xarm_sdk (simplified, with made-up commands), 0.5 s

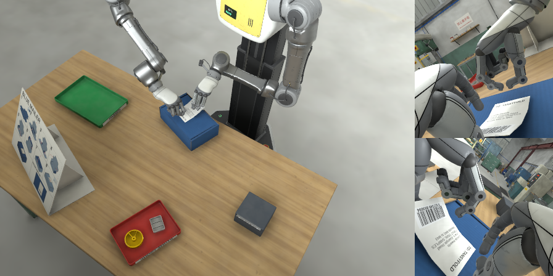R 487 -19 902, -1 28 -96, -5 96 28, 0, tips 19 43 121, 21 63 122, 7 49 68, -11 46 60. L 399 9 906, 45 2 -89, -85 -29 -43, 21, tips 15 -25 123, 17 -77 123, 7 -48 80, -11 -43 71. Base. Camera 1149 687 2052, -46 -37 -81, -66 75 4
right.set_servo_cartesian([487.2, -18.7, 901.9, 164.0, 0.0, -177.1])
right.set_gripper_position(0)
right.move_thumb(18.5, 43.2, 121.0)
right.move_index(21.5, 63.2, 122.4)
right.move_middle(7.1, 48.6, 67.9)
right.move_ring(-10.9, 46.0, 60.5)
left.set_servo_cartesian([398.9, 9.2, 906.3, -154.1, -6.4, -74.2])
left.set_gripper_position(175)
left.move_thumb(15.4, -24.6, 122.8)
left.move_index(17.0, -76.9, 123.5)
left.move_middle(6.9, -47.6, 79.6)
left.move_ring(-10.6, -43.4, 71.2)
base.move(0.0, 0.0, 0.0)

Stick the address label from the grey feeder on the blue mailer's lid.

right.set_servo_cartesian([486.6, -17.9, 901.9, 164.1, 0.0, -177.0])
right.move_thumb(21.5, 58.0, 114.7)
right.move_index(22.9, 48.8, 115.7)
right.move_middle(7.1, 48.0, 69.0)
right.move_ring(-10.9, 46.3, 60.0)
left.set_servo_cartesian([398.9, 9.1, 906.2, -154.1, -6.4, -74.2])
left.set_gripper_position(168)
left.move_thumb(15.6, -24.6, 122.0)
left.move_index(16.8, -76.9, 123.4)
left.move_middle(6.9, -47.6, 79.7)
left.move_ring(-10.7, -43.2, 70.5)
base.move(0.0, 0.1, 0.0)
